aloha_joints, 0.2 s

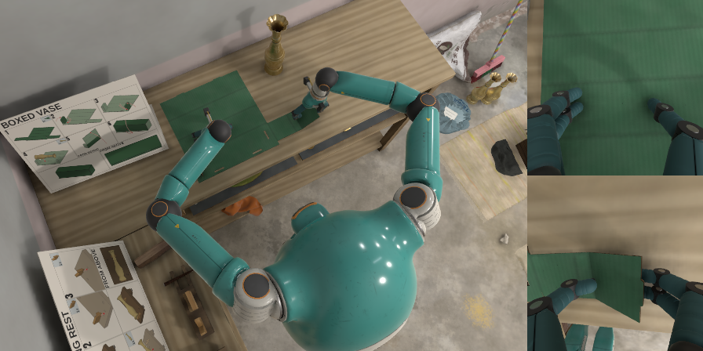R joints 74 61 -62 91 -95 77 -44, 526 -227 16, 6 14 -99, -1 -99 -14, 45, tips 0 -32 129, 12 30 130, -12 30 131. L joints 84 43 -72 87 -123 71 -30, 613 112 22, 43 0 -90, -10 -99 -5, 92, tips 0 55 146, 12 -54 147, -12 -54 147. Torso joints 462. Base. Camera 33 247 1325, 26 -16 -95, -47 -88 3
[1.468, 0.755, -1.259, 1.511, -2.142, 1.247, -0.532, 0.73, 0.000, 0.055, 0.146, 0.012, -0.054, 0.147, -0.012, -0.054, 0.147, 1.295, 1.067, -1.086, 1.596, -1.660, 1.344, -0.772, 0.36, 0.000, -0.032, 0.129, 0.012, 0.030, 0.130, -0.012, 0.030, 0.131, 0.462, 0.000, 0.000, 0.000]

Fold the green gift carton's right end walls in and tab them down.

[1.463, 0.739, -1.272, 1.492, -2.151, 1.247, -0.528, 0.77, 0.000, 0.060, 0.145, 0.012, -0.053, 0.146, -0.012, -0.055, 0.147, 1.366, 0.995, -1.151, 1.593, -1.750, 1.433, -0.676, 0.36, 0.000, -0.032, 0.129, 0.012, 0.030, 0.130, -0.012, 0.031, 0.131, 0.461, 0.000, 0.000, 0.000]
